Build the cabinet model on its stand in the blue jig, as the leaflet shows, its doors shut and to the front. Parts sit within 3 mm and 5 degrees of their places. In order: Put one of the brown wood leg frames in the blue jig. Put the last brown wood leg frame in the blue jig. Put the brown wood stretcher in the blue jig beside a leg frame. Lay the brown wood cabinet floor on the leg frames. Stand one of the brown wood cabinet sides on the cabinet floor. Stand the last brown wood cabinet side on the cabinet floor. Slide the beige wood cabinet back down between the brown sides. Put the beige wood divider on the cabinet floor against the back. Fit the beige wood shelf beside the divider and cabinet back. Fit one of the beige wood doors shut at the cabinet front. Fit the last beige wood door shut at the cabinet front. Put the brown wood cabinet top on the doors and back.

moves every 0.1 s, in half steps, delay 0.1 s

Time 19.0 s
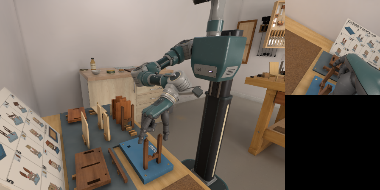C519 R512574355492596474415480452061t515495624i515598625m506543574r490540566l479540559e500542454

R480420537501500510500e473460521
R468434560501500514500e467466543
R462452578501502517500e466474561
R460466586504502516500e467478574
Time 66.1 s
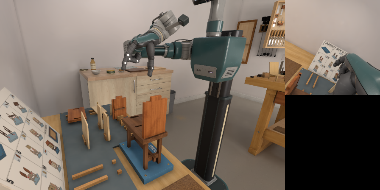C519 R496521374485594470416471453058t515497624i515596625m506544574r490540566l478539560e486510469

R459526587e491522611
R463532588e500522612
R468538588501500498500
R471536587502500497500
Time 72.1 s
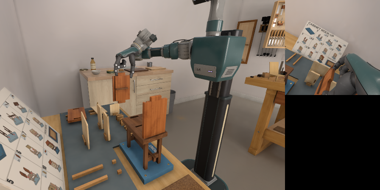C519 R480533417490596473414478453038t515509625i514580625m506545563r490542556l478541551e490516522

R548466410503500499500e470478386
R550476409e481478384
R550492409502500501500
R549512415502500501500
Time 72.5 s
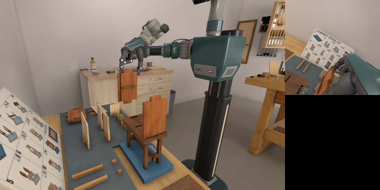C519 R490526397490596475414479453038t515509625i514580625m506545563r490543556l478542550e484511496

R540526438
R522536467500500500500
R509532489
hold
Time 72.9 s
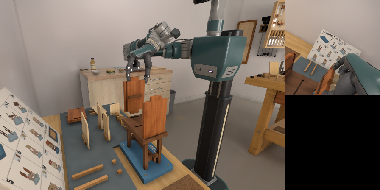C519 R496533385490597476414480453038t515509625i514580625m506545563r489543556l478542550e484513480

hold
hold
R504506498502498501500
R503512495502496501500
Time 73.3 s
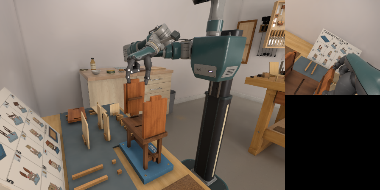C519 R496534385490597476415479452038t515509625i514580625m506545563r489543556l478542550e484514479

R502510497
R503506499
R504508500
R503510499
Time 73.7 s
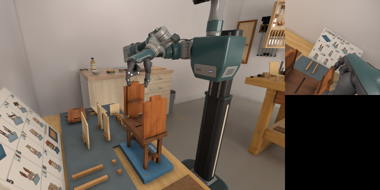C519 R497536385490597476415479451038t515509625i514580625m506545563r489543556l478542550e485515480

R503514499t500527495i504473494
R503516499
R504510500
hold
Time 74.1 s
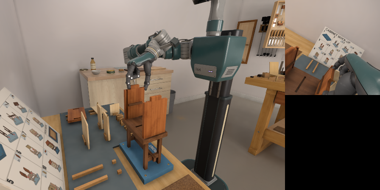C519 R496539385490597476415479451038t515510624i515580625m506545563r489543556l478542550e485517480

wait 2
Rt500513499i501486498
Rt500500501i500499500
Rt500499500i500501500
R503500499t500499500i500502500
Rt500499499i500502500
Rt500498500i500502500
Rt500493500i500509500m500499504r500498504l500499503
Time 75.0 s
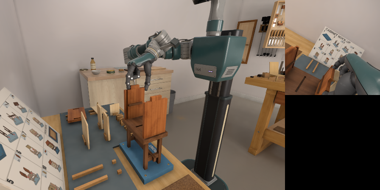C519 R497539385490597476415479451042t515507624i515583625m506545563r489543556l478542550e485517480

Rt500491500i500511500m500499506
Rt500494500m500500507r500498507l501498506
Rm500500506r500500504l501499503
Rm500500505r500500504
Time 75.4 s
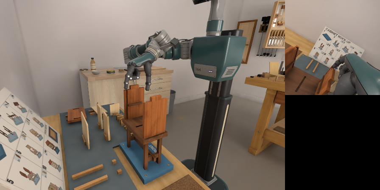C519 R497539385490597476415479451054t515499624i515593626m506544568r490541560l478540554e485517480

Rl500500502
R503488499m500500502r500500502e498488503
R503466499r500500502e497476501
R503450499m500500501l501500502
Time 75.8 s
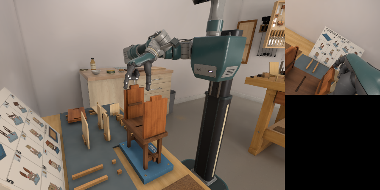C519 R496539385490597476415479451055t515499624i515594625m506544573r490541564l478540557e485516480

R504448498r500499501
R504460498
R503482499
hold
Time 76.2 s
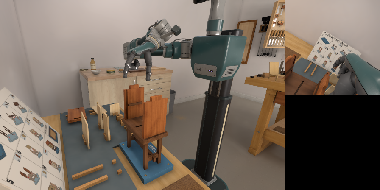C519 R497529385490597476415479451055t515499624i515594625m506544574r490540566l479539559e484511479

hold
hold
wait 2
Rt500499500i501502500m500500504
Rt500496500i504506500m499503522
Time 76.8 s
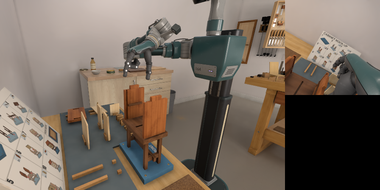C519 R496528385490597476415479451055t515499624i515594625m506544574r490540566l479539559e484511479

Rt501492499i506509499m499525542
Rt501491499i507509499m500549544
Rt500493499m501557528
Rm501537508
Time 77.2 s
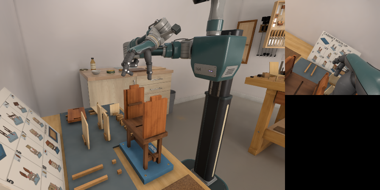C519 R496528385490597476415479451086t515490623i522605624m505577622r490540566l479539559e484511479

Rt500499500m501519500
hold
R501496498t500503501i500497501m500496500
R490480501t500508501i500492501m500488500
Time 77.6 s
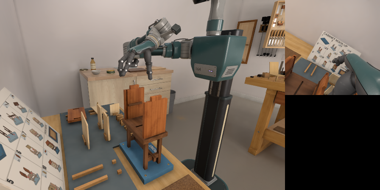C519 R496528385490597476415479451096t515488623i523606624m506605625r490540566l479539559e484511479

R475464503497498501500t500511501i500489501m500487500
R442472507493498503500t500512500i500488500m500487500
R414494511491500506500t500512500i501489500m500488500
R401520513490500508500t500512500i500489500m500488500e498522564
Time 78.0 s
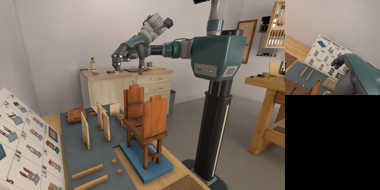C519 R487523386489596473416477451075t515501624i523592626m506589625r490540566l479539559e484509483

R404538512491498506500t500514500i500489500m500488500
R411554512493498503500t500512500i500489500m500488500
R417564510496498500500t500511500i500488500m500488500
R422572509500498493500t500510500i500488500m500488500
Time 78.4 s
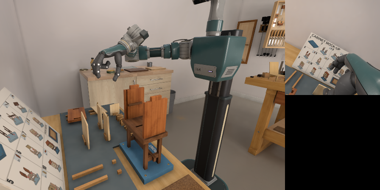C519 R465533389487594468417472451045t515516624i524578626m506574625r490540566l479539559e484515495

R425576508503498488500t500509500i500487500m500495500
R429582509506498483500t500510500i500494500m500495500
R434586509508498479500t500503500i500495500e501514494
R442586507508500479500t500504500e501518482
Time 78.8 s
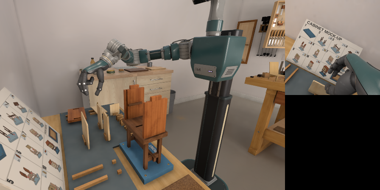C519 R449550391498596472416483449023t515527624i524565626m506565625r490540566l479539559e485522498

R452582506509500482500t500503499i500496499m500498499e503524476
R470568503506500487500t501511497i499494498m500495498r500500498l500500499e502520480
R485548502502500492500t500501500i500499500m500499500r500500501l500499500
R497524501i500502501m500502501r500500501
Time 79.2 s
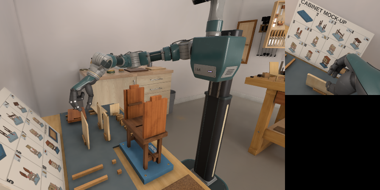C519 R439567392510597476415496448011t516534623i523560624m506561624r490540565l479539559e486526494

R502506501l500500501
hold
hold
R503520499
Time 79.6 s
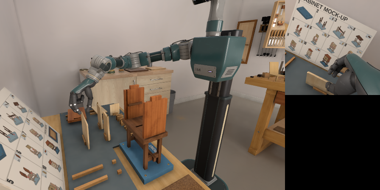C519 R439569392511597477415497448018t515530624i523563626m506564625r490540566l478539560e486527494

R503540499502500501500
R503546499
R504538498
R504522498
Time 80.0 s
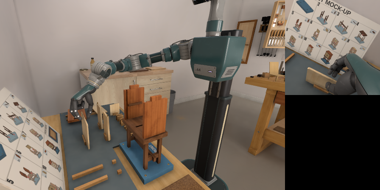C519 R439577392511597477415497448018t515530624i523563626m506564625r490540566l478539560e487530493

hold
R503498499
hold
Rt500503500i500496500m500497500
Rt500505500i500494500m500495500
Rt500505500i500494500m500495500
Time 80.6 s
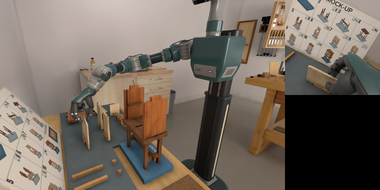C519 R439579392511597477415497448017t515531624i523562626m506563625r490540566l478539560e487532493

Rt500504500i500493499m500495500
Rt500504500i500493500m500495500
Rt500504500i500494500m500495500
Rt500501500i500499500m500495500
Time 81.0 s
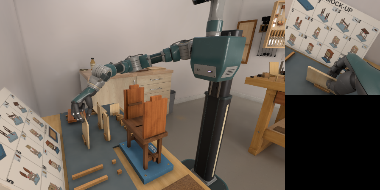C519 R439579392511597477415497448005t515536624i524554626m506557625r490540566l478539560e487532493

Rt500502499i499496498m500499499
Rt501507498i499495498m500499499r500500498l501500499
Rt501509497i499494498m500499498r500500497l501500497
R503494499m500498499
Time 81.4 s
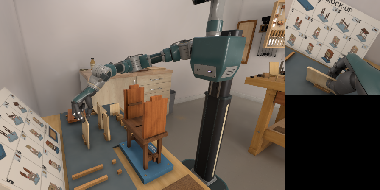C519 R439579392511597477415497448002t515536625i524553626m506554625r490540566l478539559e487532493

R503470499r500500497l501500497
R505438499r500500497l501500498
R519414495l500500498e492464502
R536402491500502500500r500500497l500500498e490456501
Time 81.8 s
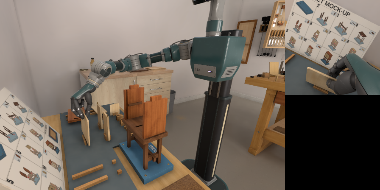C519 R439572392511597477415497448001t515537624i524552626m507554625r490540562l479539556e486529493

R545400487e492460498
R550402483r500501498l500501498e493460489
R554402481500502500500e493456484
R557404479
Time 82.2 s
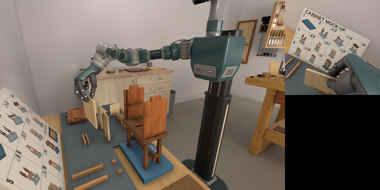C519 R448551390510597477414497449001t515537624i524552626m507554625r490540559l479540554e485520493

R560406478498502499500m499497498r500501499l500501499
R561408476
R563410473
R567414470501502498500
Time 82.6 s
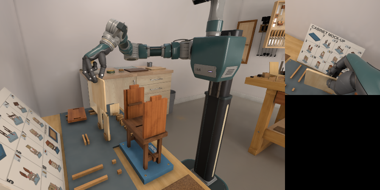C519 R460530385510596475413496451001t515537624i524552626m506554625r490541558l478541552e484511488

R571418468e505452454
R573422465500502500500e508448451
R578430460e513450444
R582444454498502499500e516460439
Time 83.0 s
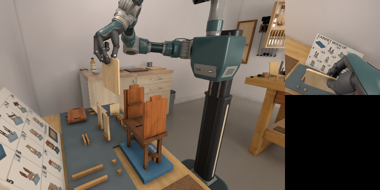C519 R475512378510596475412497452001t515537624i524552626m506554625r490541558l478541552e485500478

R583468447e517472440
R579496447
R556522461
R529534480
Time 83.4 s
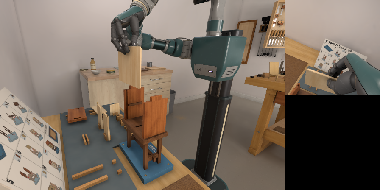C519 R492505367510596474412497453001t515537624i524552626m506554625r490541558l478541552e489494465

R510524495
R505508499
hold
R505500499500502500500
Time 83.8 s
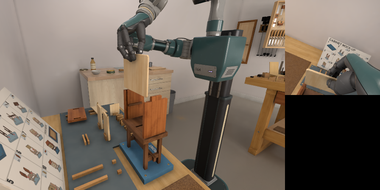C519 R495510365510596474412497453001t515537624i524552626m506554625r490541558l478541552e489496463

hold
hold
R503502499500502500500
R503504499502506501500
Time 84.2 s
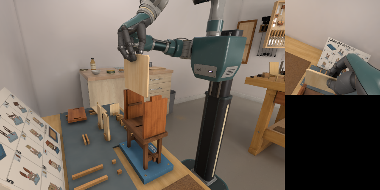C519 R495510365510596474411497454001t515537624i524552626m506554625r490541558l478541552e489496462

R504504498503506499500
R504504498503506499500
hold
hold
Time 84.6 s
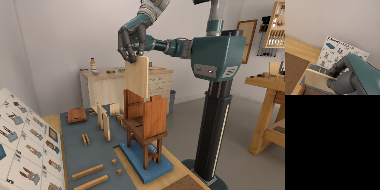C519 R495512364510596475410498457001t515537624i524552626m506554625r490541558l478541552e490496461

hold
hold
R503502499500502500500
R503504499
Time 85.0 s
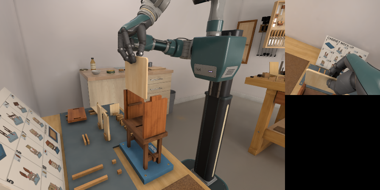C519 R495512364509596475409498458001t515537624i524552626m506554625r490541558l478541552e490496461

R504508500
R503508499
R503508499
R503512499
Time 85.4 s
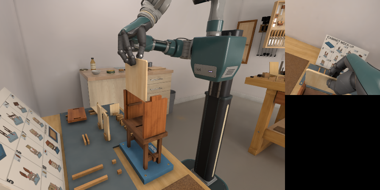C519 R495514364509596475409498459001t515537624i524552626m506554625r490541558l478541552e489497461

R504514500t502508498i498494498m500498500r500501499
hold
R503502499
hold
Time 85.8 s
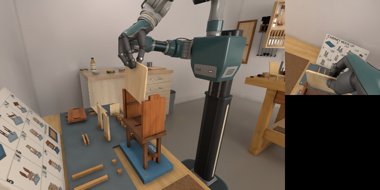C519 R495516365509596475409498459001t515537624i524552626m506555625r490542557l478541552e489498461

hold
hold
hold
hold
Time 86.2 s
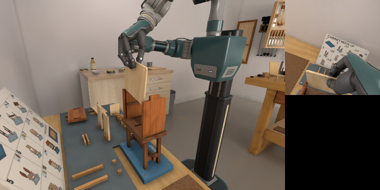C519 R495516364509596475409498459001t515537624i524552626m506555625r490542557l478541552e489498461

hold
R503492499
R503486499
R504482500
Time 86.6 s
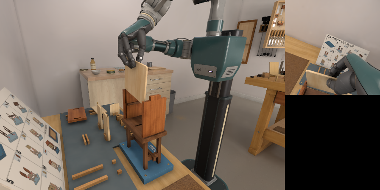C519 R495515364509596475409498459001t515537624i524552626m506555626r490542557l478541552e489498461

R505484499
R504488498
hold
Rm500496498
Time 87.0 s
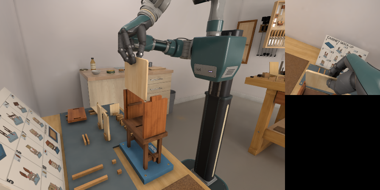C519 R495512364509596475409498459001t515537624i524552626m506555626r490542557l478541552e490496461

hold
hold
R504498500497500501500
R503496502494502499500
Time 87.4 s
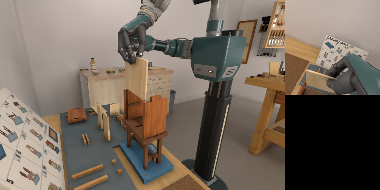C519 R495512364509596475409498459001t515537624i524552626m506555625r490542557l478541552e490496461

R503496502493502496500
R503496502493502496500
hold
hold
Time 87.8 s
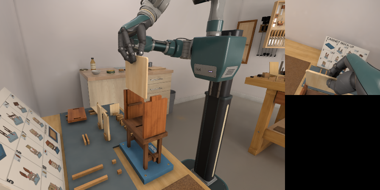C519 R495511365511595470408498460001t515537624i524552626m506555625r490542557l478541552e489498462

hold
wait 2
R504502500
hold
R503500499
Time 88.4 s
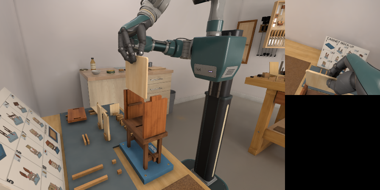C519 R496511365511595470408498460001t515537624i524552626m506555625r490542557l478541552e489498462

hold
hold
R504502498
R504504498
R504506498
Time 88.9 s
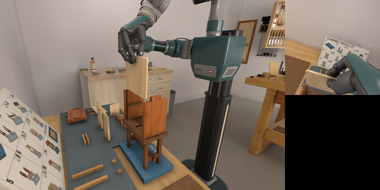C519 R496512365511595470408498460001t515537624i524552626m506555625r490542557l478541552e489498462

R503508499
R503510499
R503508499
R504510500
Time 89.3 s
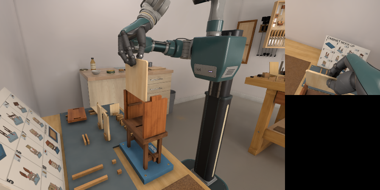C519 R495514364511595470408498460001t515537624i524552626m506555625r490542557l478541552e489499462

R504512500
R503508499
Ri499495498
hold
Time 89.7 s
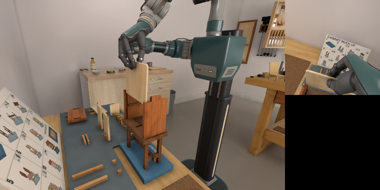C519 R496516365511595470408498460001t515537624i524552626m506555625r490542557l478541552e488501463

hold
R503522499e497506510
R503548499
R502560501
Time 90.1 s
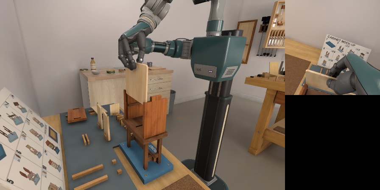C519 R496518364511595470408498460001t515537624i524552626m506555625r490542557l478541552e488501463

R504560500
R504562500
R504560500
R502556501
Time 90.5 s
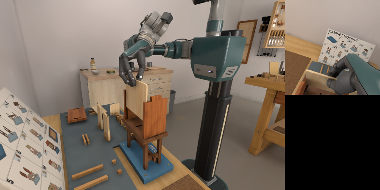C519 R496532365511595470408498460001t515537624i524552626m506555625r490542557l478541552e487509465

R503548499
R504534500
R504520500
R503510499
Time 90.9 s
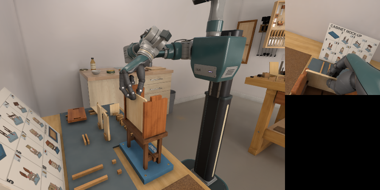C519 R495542365511595470408498460001t515537624i524552626m506555625r490542557l478541552e487515466

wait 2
Rt501506498i499496499m500497498
Rt500502500i500499500m500499500
Rt500499500i500501500m500501500
Rt500499500m500501500
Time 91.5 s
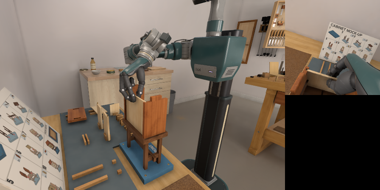C519 R495543365511595470408498460002t515537625i524553626m506555626r490542557l478541552e487516467

Rt500498500i500502500m500502500
Rt500497500i500503500m500503500
Rt500494500i500507500m500506500r500499501l500500501
Rt500496500i499508500r500500502
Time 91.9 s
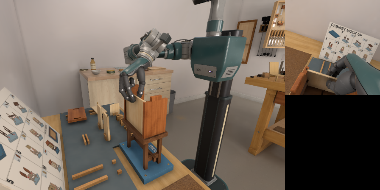C519 R495543365511595470408498460007t515534625i524555626m506558626r490542557l478541552e487516467

Rt500498500r500498506l501497503
Rl501497504
Ri500501500r500500504
Ri500500499r500500502
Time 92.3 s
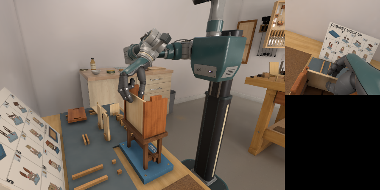C519 R495543365511595470408498460016t515531625i523562626m506562626r490540563l479538556e487516467

Rr500500502l500500502
hold
Rr500500502
Rl500501501
hold
R503494499t500499500i500501500m500501500l500501501
R503470499500498500500e498476499
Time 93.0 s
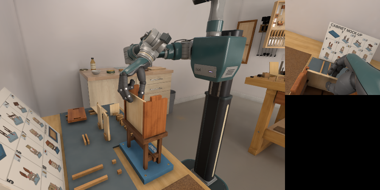C519 R495543365511595470408498460016t515531625i523562625m506562626r490540566l478539559e487516467

R501446505501496503500
R492434528501486510500
R485434552504474516500
R479454569505470519500
